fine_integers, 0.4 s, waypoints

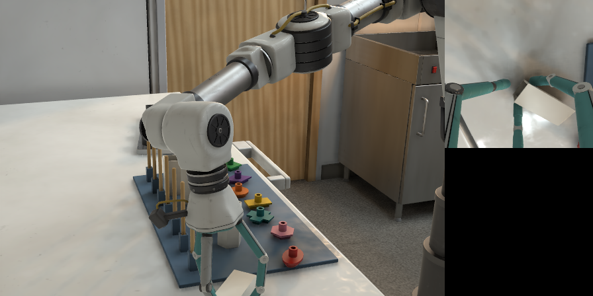R 618 179 882, -12 11 -99, -68 -73 0, 37, tips 0 -22 199, 24 12 199, -23 11 199. Base. Camera 903 893 1425, -33 -88 -34, -94 35 0
61807,17910,88169,-28594,11203,2420,3725,0,-2238,19885,2447,1175,19922,-2291,1129,19941,0,0,0

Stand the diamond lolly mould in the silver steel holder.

61337,17458,91299,-28999,11370,1008,2232,0,-2237,19865,1985,1082,19844,-1830,1040,19860,0,-9,0
